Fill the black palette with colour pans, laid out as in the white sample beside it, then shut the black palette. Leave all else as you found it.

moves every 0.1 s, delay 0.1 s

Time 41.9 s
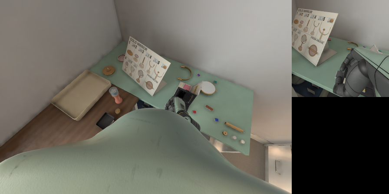C561 R544661315463589528547492588010t522535629i524574631m508554576r487552567e492662238

R527523471496502498500
R540520483495502498500
R547516492494502497500
R549513499494501497500
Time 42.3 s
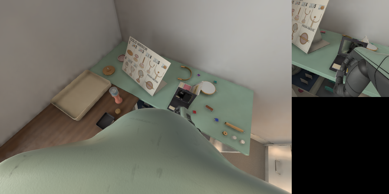C561 R557669306466591525549495587010t522535629i524574631m508554576r487552567e492663241

R545510502495501497500
R538507503495501496500
R529505503496500496500
R521503503497500497500
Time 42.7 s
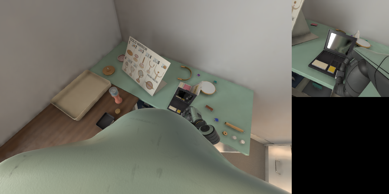C561 R575673307470594518550499587010t522535629i524574631m508554576r487552567e508664247

R512501502
R504500501499500499500
hold
hold
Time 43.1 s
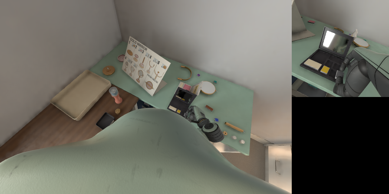C561 R580674308472595516549500587010t522535629i524574631m508554576r487552567e514664248

R495502505500504500500
R492503510500506501500
R492504509500505502500
R493504507500504502500
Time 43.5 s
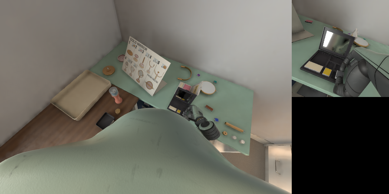C561 R578675311472594517554501584010t522535629i524574631m508554576r487552567e511664248

R497505504
R499505501
R500505500
R500504500
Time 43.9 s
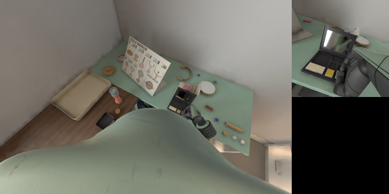C561 R576677312471594518556502583010t522535629i524574631m508554576r487552567e509664247

R500504500
R500504500
hold
hold
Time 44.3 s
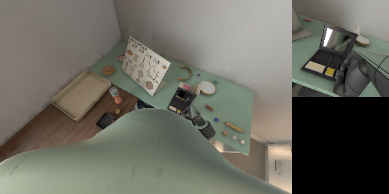C561 R576679312471594518556502583010t522535629i524574631m508554576r487552567e508664246

Rt499504498i501495498
Rt500501499i501498499
Rt500499500i500501500
hold
Rt500498500
Rt500498500i500502500
Rt500496501i499504500
Rt500494501i499508500m500499504r500498504
